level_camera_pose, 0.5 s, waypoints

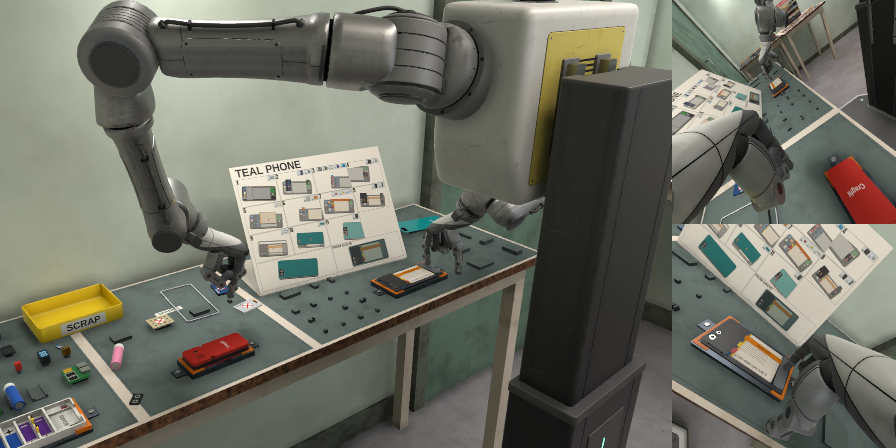R 268 654 1396, 6 100 -7, -62 9 78, 49, tips 11 7 134, 18 98 136, 7 47 80, -11 43 71. L -199 601 1138, 1 100 0, -77 1 -63, 0, tips 22 -48 87, 19 -51 134, 7 -47 80, -11 -44 71. Base. Camera 697, 1 37 93, 100 -2 0
R567664599506600493438509578049t500500500i500500500m500500500r500500500 L450650534501600500423501437000t500500500i500500500m500500500r500500500 B500500500

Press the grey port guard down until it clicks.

R564661605502600498437503578048t500499500i498497500m500500499r500500499 L450650534501600500422501437000t500500501i500499500r500501500 B500500499
